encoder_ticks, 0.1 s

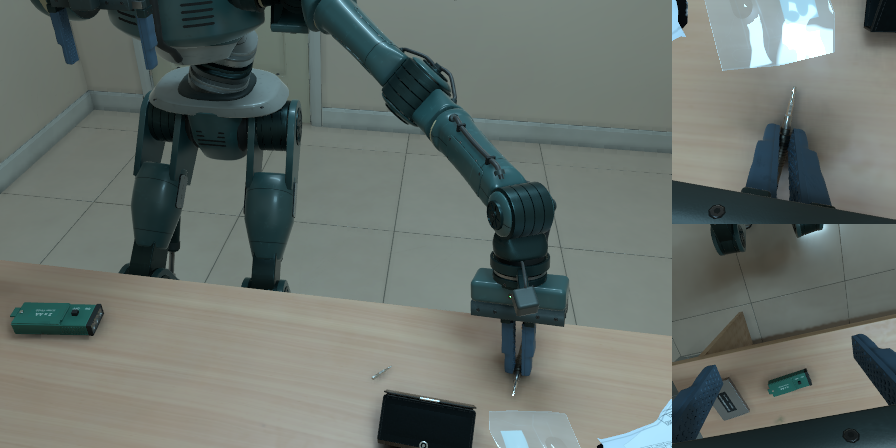R joints 114 13 -84 100 -65 97 -91, 352 15 310, 0 0 -100, 0 100 0, 110. L joints 56 46 -29 33 48 -71 -39, 562 613 17, 25 13 -96, -22 -96 -19, 10. Torso joints 324. Camera 1139 472 631, -80 -14 -58, -17 99 0
3344,2200,1090,3183,1309,3147,1013,110,2688,2571,1720,2422,2595,1235,1602,10,324

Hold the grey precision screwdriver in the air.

3344,2200,1090,3183,1309,3147,1013,110,2688,2572,1720,2422,2595,1235,1602,0,324
